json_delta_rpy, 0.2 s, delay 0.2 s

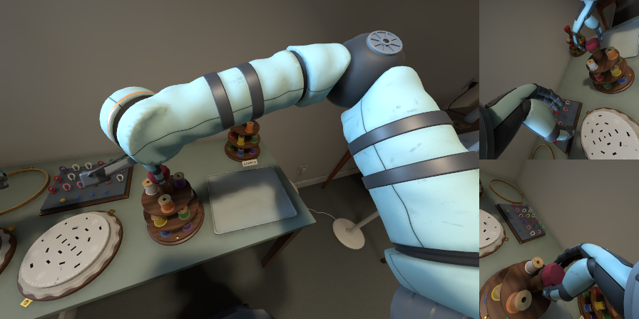R 487 45 226, -1 0 -100, 97 23 -1, 40, tips 12 12 105, 20 64 105, 6 65 105. L 466 295 272, 0 -1 -100, -82 57 0, 39, tips 12 -13 104, 20 -65 105, 5 -65 105. Base. Head -20 31. Camera 211 -29 520, 65 -29 -71, -33 -94 9

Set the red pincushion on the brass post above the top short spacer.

{"right": {"position": {"x": 0.0, "y": -0.3, "z": 0.3}, "rotation": {"roll": -0.2, "pitch": -0.2, "yaw": -18.9}, "grip": 0.31}, "left": {"grip": 0.49}}
